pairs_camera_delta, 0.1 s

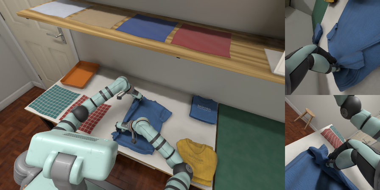R -146 217 884, -33 55 77, -86 -51 -1, 0, tips 12 31 105, 18 42 105, 3 43 106. L -31 35 1013, 2 41 91, -97 -22 12, 1, tips 14 -31 106, 18 -45 106, 3 -44 106. Base. Camera 1641, 5 -67 -74

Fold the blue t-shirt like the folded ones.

R: position x=+4 y=+2 z=+0 rotation rx=+1.0 ry=-1.2 rz=+1.2 grip=+1 thumb thumb_x=+6 thumb_y=+41 thumb_z=-26 index index_x=-5 index_y=-28 index_z=-18 middle middle_x=+2 middle_y=-17 middle_z=-10 | L: position x=+13 y=+8 z=+0 rotation rx=+1.5 ry=+0.2 rz=+1.3 grip=-1 thumb thumb_x=+6 thumb_y=-44 thumb_z=-28 index index_x=-4 index_y=+28 index_z=-17 middle middle_x=+2 middle_y=+15 middle_z=-9
